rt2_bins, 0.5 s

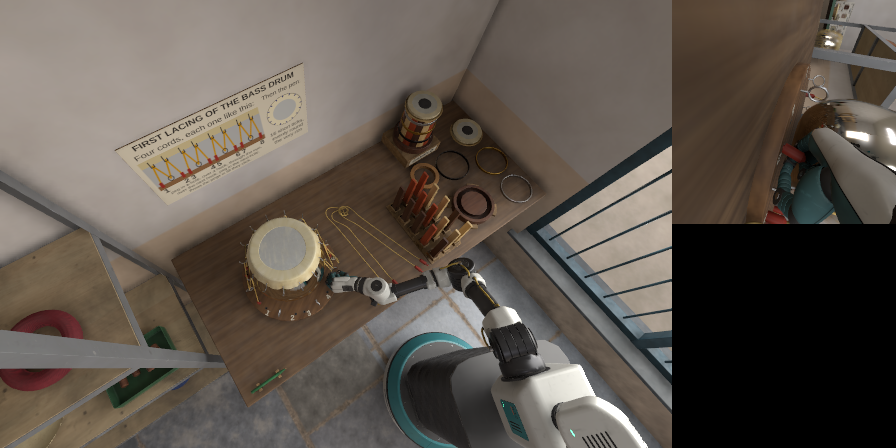R 446 -588 31, 23 -84 -50, 97 26 1, 0, tips 19 42 104, 20 50 106, 7 47 62, -10 43 55, -22 42 50. Base. Camera 560 -251 1405, -12 -36 -92, -97 25 3

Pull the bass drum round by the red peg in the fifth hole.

0 125 120 128 128 128 131 255 128 129 127 128 127 128 128 128 128 128 128 128 128 128 128 128 128 128
